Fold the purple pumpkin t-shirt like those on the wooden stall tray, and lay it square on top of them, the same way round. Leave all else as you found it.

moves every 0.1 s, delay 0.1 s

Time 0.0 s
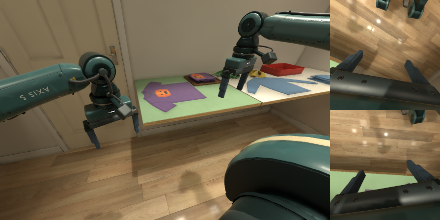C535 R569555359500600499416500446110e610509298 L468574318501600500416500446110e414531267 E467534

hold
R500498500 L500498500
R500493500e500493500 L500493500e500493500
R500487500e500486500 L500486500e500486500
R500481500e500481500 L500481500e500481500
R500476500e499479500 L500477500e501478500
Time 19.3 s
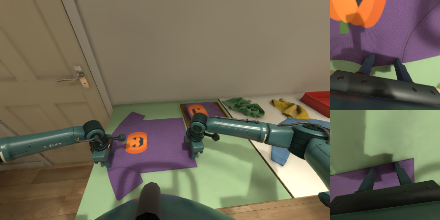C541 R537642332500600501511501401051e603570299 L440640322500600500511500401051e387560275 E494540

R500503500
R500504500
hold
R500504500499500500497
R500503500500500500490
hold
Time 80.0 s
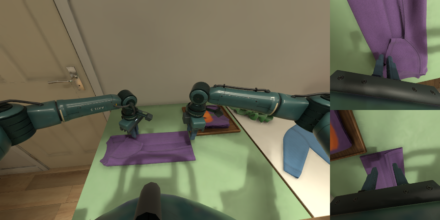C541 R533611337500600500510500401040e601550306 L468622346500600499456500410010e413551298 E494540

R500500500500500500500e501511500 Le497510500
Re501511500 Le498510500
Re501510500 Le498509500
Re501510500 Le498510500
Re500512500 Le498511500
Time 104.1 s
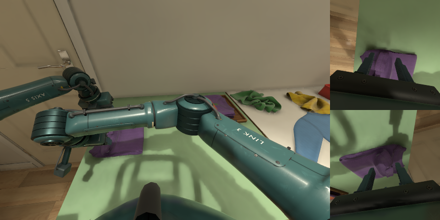C541 R445598316496590544401500490053e521551306 L441597352512597523599486508055e389545280 E494540

hold
R508500501498500500500 L508500500500499501503
R516500502497499500503 L517500501500499502497
R524501504497499501500 L525500502500500504500
R528501504496500501495e529501513 L529501502501500505495e518494519
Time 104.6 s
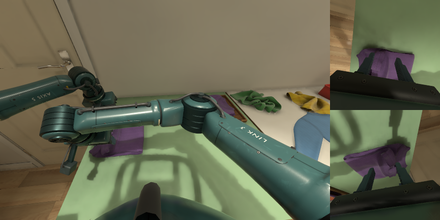C541 R451598317495591541401499489056e528552310 L447597353508597522599489509052e392545284 E494540

R529501504495500501500 L531501501501499505500
R528502504495500500496 L530502501501499504500
R526503504495500500500 L527502502500499504500
R523503503495500501500 L524502502500499504497
R521503503495499501500 L523503501501500505507
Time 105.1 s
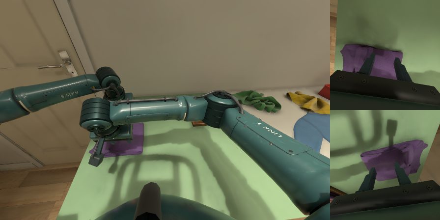C541 R465599319493594533401497489048e543554315 L462598353500597523599498511046e404544293 E494540

R519503503495499500496 L521504501501500505500
R517504502495500500500 L517504502501499504500
R515505502496500501500 L515504502501499504500
R512506501497500501500 L514506501500500503500
R510508501498500501500 L512509501500500503503
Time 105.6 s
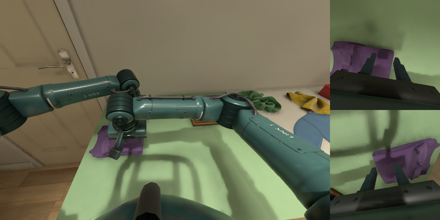C541 R474601320492596525401494488044e552557316 L471600354492597525599505511046e412543298 E494540

R508512501499500501500 L509513501
R507515501500500502500 L508514501500500502495
R505513501 L506512500
R504510501500500501500e507502500 L503510500500500501500
R501506500 L501506500
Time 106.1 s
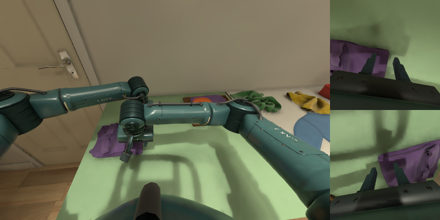C541 R478608321489596524401492488044e558561315 L475607354489596524599509512044e418546301 E494540

hold
hold
hold
R500503500 L500503500
R501506500 L500507501
R501508500 L500509501
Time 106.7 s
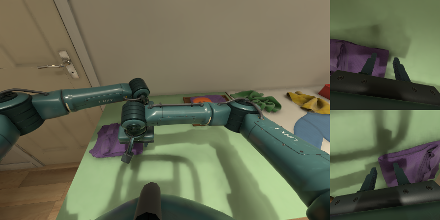C541 R478609321489596524401491488044e559561315 L476608354489596524599509512044e419547301 E494540

R500508500501500500500 L500508500
R500508501 L500508499
R500507500 L500507500
R501505500 L501504500
hold
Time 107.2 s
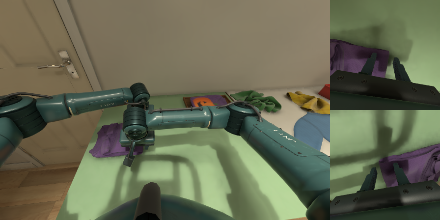C541 R478613321489596525401492488044e559563315 L476612355489596524599509512044e419549301 E494540

L500500500
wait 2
R500501501 L500502500
R500502501 L500503501
R499503501 L499504501
R499503501 L499504501
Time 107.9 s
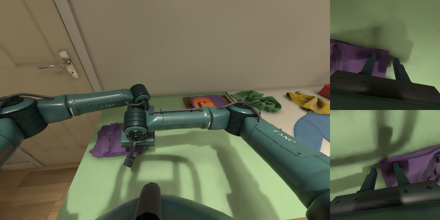C541 R478614321489596525401492488044e559564315 L476613355489596524599509512044e419550301 E494540

R500503501 L499504501
R500503501 L500503501
R500503501 L500504501
R499504500
L500503500
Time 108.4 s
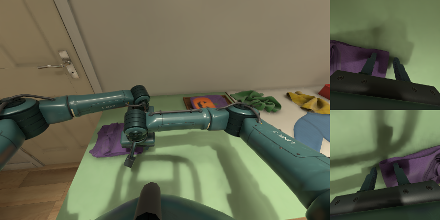C541 R478615321489596525401492488044e559564315 L475614355489596524599509512044e420550301 E494540

R500502501
R500503501 L500504501
hold
hold
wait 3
R500503500500500500494 L499503500500500499493
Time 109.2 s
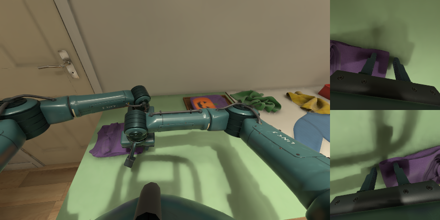C541 R477616322488596525401491488044e559565315 L475614356488596524599509512044e420551301 E494540

R499503500 L498503500
R498503500500500499491 L498504500500500499489
R498503500 L498504500
R498503500499500499492 L498504499500500500493
R498503500 L497504499
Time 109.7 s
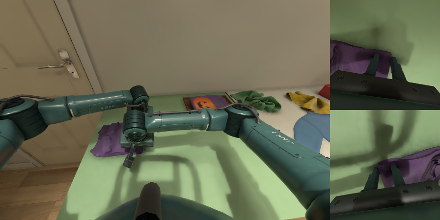C541 R476615322488596525401491488028e558565315 L474614356488596525599509512027e419550301 E494540

R498504500500500499493 L497504500500500499493
R498504500 L497504500
R498504500500500499493 L496505499499500500492
R497504500 L496505499
R497504500499500500494 L497505499500500500495
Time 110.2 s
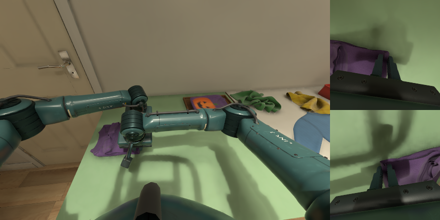C541 R475615321488596526401491488013e557565315 L473614355488596525599509512013e418550300 E494540

R497503500 L496504499
R497503500499500500495 L496504500499500500495
R497504499500500499495 L496505500499500500495
L497504500
R499503499
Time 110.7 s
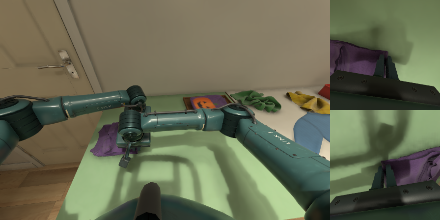C541 R474615321489596526401492488008e555565314 L472614355489596525599508512007e416550300 E494540

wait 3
R499500500 L497501500
R498497499 L496498500
R497493499 L496493500500500499500
R497489499500500499500 L497489500
R498485499501500498500 L498485500501500499500
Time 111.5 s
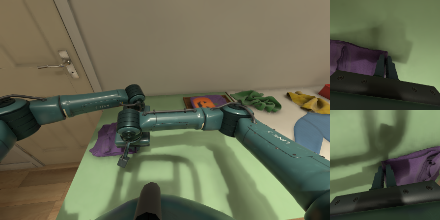C541 R473613321489596525401492488008e554563315 L471612355489596525599508512006e415549299 E494540

R498482500 L498482500501500498500
R498481499501500499500 L498481500501500498500
R499480499501500498500 L499481500501501498500
R500480499 L500480500
R500480500501501498500 L499479501501500499500
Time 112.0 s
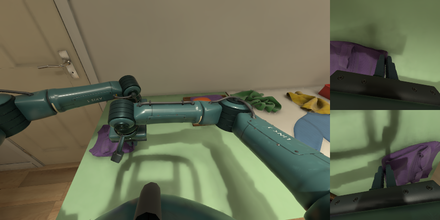C541 R472603321492596527401495488008e551558316 L470602355493596527599505511006e412544298 E494540

R500480500 L500479501501500499500
R500479499501500499500 L500479500501500498500
R501477499501500498500e496483502 L501478500501500498500
R501477500e498475503 L502478500
R503477500501500498500e501470503 L503477501501500499500
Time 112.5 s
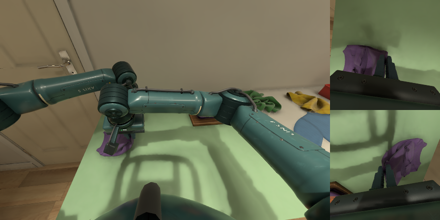C541 R473593321495596529401498489008e549552316 L470591355495596528599502511006e410540297 E494540

R505476500e502470502 L504476501501500498500
R505475500501501498500e503471500 L505475501501501498500e500493500
R506475500e502475500 L506475501e503487500
R507476500501500498500e505475499 L507476501501500499500
R507475500501500498500e506472498 L508475501502500498500
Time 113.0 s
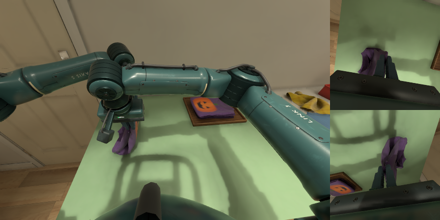C541 R475578321498595531401501490008e551534317 L473577355498595530599499510006e412533297 E494540

R507476500501500498500e505469496 L508476501
R507476501501500498500e506471495 L507477502501500498500
R509476501e507476495 L509477502
R510477500501501499500e508477495 L510477501501500499500
R512478500501501498500e511476494 L512478501501500499500
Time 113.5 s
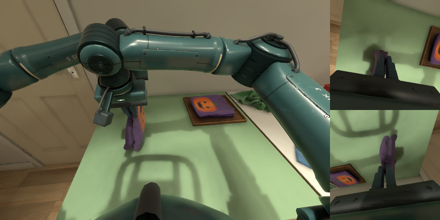C541 R479566322500595532401504490008e553522315 L477565356501595532599496510006e415528298 E494540

R513478501501500498500e510479494 L513478502502501498500
R514478501501500498500e511485495 L514478502
R514479501501500498500e512482493 L515479502501500498500
R514481501501500498500e513479491 L514482502
R513484501e511484493 L512484502501500499500
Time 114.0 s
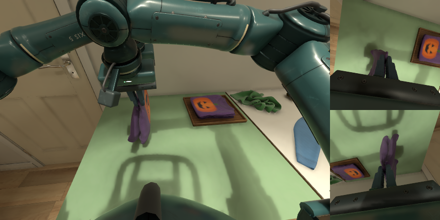C541 R487553322503594535401507490008e560509311 L485552356504594533599493510006e422522300 E494540

R510488500501501499500 L510487501
R507491500 L507491501501500499500
R504494500 L504495501
hold
hold
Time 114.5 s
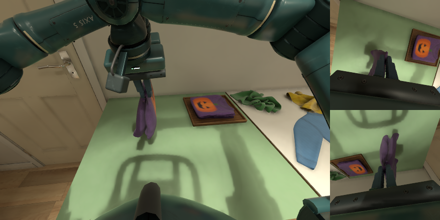C541 R491548323504593536401508491008e563506310 L489547357505594534599492510006e426519300 E494540

hold
hold
hold
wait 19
B500499499
B500498498
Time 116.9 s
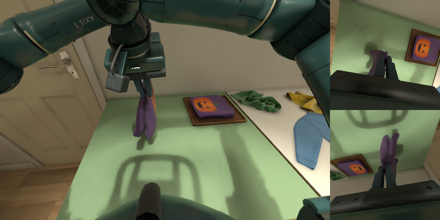C541 R491548323504593536401508491008e563506310 L489547357505594534599492510006e426519300 E494540

B501496496
B501495495
B501495495
B501494494
B502493493
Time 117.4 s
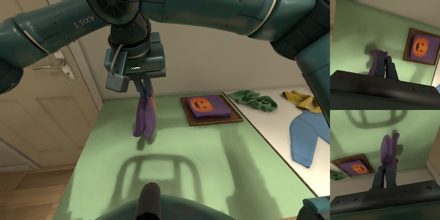C541 R491548323504593536401508491007e563506310 L489547357505594534599492510006e426519300 E494540

R501500500 B502492492
B502491491
B502491490
B502490490
B502490490
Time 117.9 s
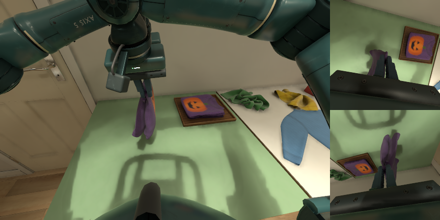C541 R491548323504593536401508491007e563506310 L489547357505594534599492510006e426519300 E494540

B502490490
B502490489
B502490489
B502490490
B502490490
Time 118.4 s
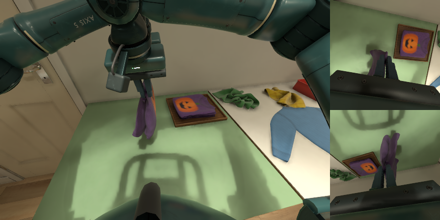C541 R491548323504593536401508491007e562506310 L489547357505594534599492510006e425519300 E494540

B502490490
B502490490
B502491491
B502492492
B502493493
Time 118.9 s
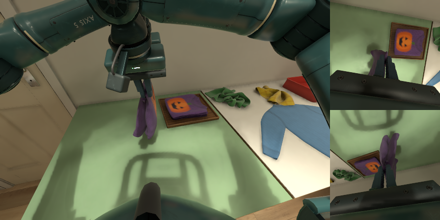C541 R491548323504593536401508491007e563506310 L489547357505594534599492510006e425519300 E494540

B501494494
B501495495
B501496496
B501497496
B500498497
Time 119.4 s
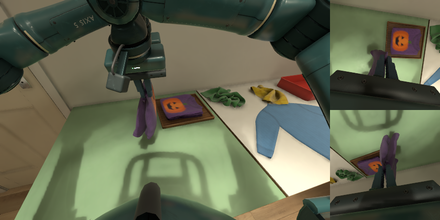C541 R491549323504593536401508491007e563506309 L489547357505594534599492510006e426519300 E494540

hold
hold
hold
hold
hold
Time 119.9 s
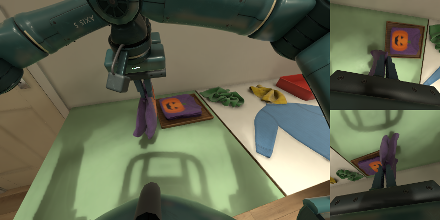C541 R491548323504593536401508491007e563506310 L489547357505594534599492510006e426519300 E494540

R500500500 L500500500
hold
hold
hold
hold
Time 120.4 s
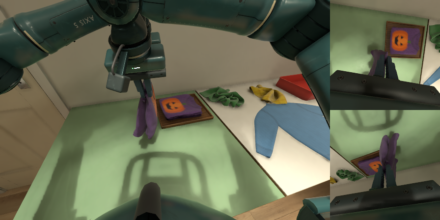C541 R491549323504593536401508491007e563506310 L489547357505594534599492510006e425519300 E494540

hold
hold
hold
hold
hold
R500500500 L500500500
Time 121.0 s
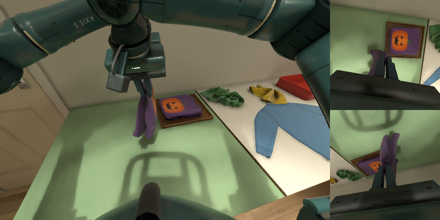C541 R491549323504593536401508491007e563506310 L489547357505594534599492510006e425519300 E494540

hold
hold
hold
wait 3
B500497500
B501493500
